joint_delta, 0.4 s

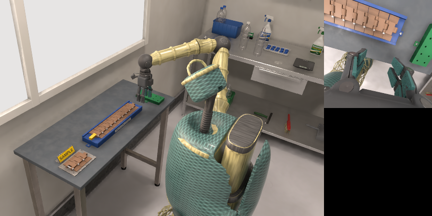R joints 156 51 43 126 127 81 53, 526 -241 150, -2 0 -100, 2 -100 0, 68. Torso joints 473. Base. Camera -268 1087 1100, 38 -75 -55, -86 -50 9

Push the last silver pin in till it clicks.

R490513530497501524511513 T499 B500500500
